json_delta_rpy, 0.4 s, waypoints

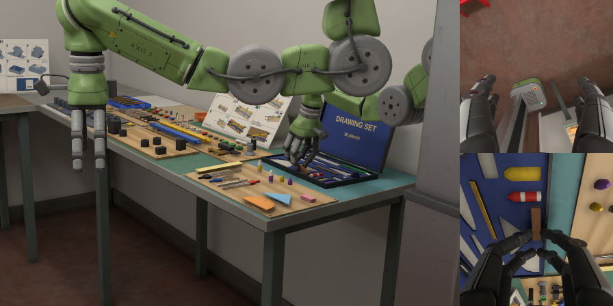R 595 -193 33, 22 3 -98, 1 100 3, 10, tips 18 -12 146, 18 14 147, -18 7 144, -18 -8 144. L 320 531 217, 0 0 -100, 92 -38 0, 126, tips 18 74 147, 18 -74 147, -18 -74 147, -18 74 147. Base. Camera -635 862 495, 80 -53 -26, -55 -84 3

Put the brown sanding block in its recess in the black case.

{"right": {"position": {"x": -1.8, "y": 0.1, "z": -2.6}, "rotation": {"roll": -0.1, "pitch": 0.0, "yaw": 0.0}, "thumb": {"thumb_x": 0.0, "thumb_y": -1.0, "thumb_z": 0.0}, "index": {"index_x": 0.0, "index_y": 1.0, "index_z": 0.0}, "middle": {"middle_x": 0.0, "middle_y": 1.0, "middle_z": 0.0}, "ring": {"ring_x": 0.0, "ring_y": -1.0, "ring_z": 0.0}}, "left": {"position": {"x": -0.1, "y": 0.3, "z": -0.2}}, "base": {"forward": -0.1, "left": 0.1, "turn_left": 0.0}}
